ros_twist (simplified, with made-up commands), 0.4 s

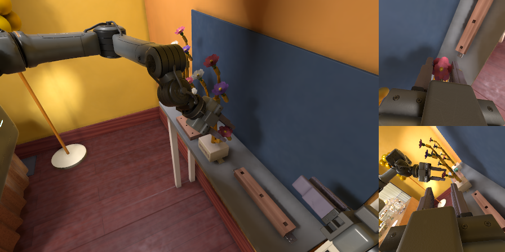R 608 -275 267, 7 100 -1, 85 -7 -52, 36. L 593 -14 211, 66 -22 -72, -75 -21 -63, 36. Base. Camera 304 -388 616, 32 70 -64, 90 -43 -3

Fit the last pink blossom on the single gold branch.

right_twist: {linear: {x: 0.000, y: 0.000, z: 0.000}, angular: {x: 0.00, y: 0.00, z: 0.00}}
right_gripper: {position: 0.036}
left_twist: {linear: {x: -0.008, y: 0.014, z: 0.012}, angular: {x: 0.01, y: 0.01, z: 0.00}}
left_gripper: {position: 0.064}
cmd_vel: {linear: {x: 0.000, y: 0.000}, angular: {z: 0.000}}
